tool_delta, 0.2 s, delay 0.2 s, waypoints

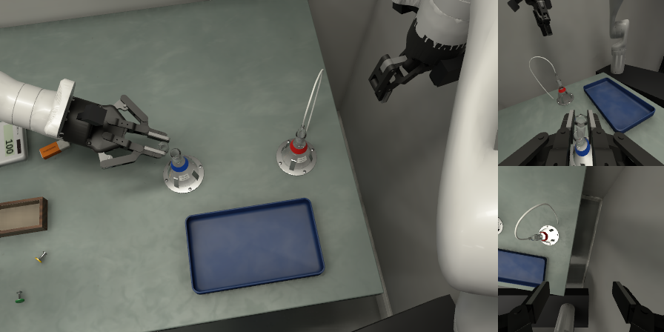R 239 603 377, 0 100 0, 94 0 34, 85. L -175 709 331, 92 36 -16, -23 17 -96, 18. Camera 886, -1 93 38, 100 1 0

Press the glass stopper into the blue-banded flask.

R500500500 L492490508516513479483
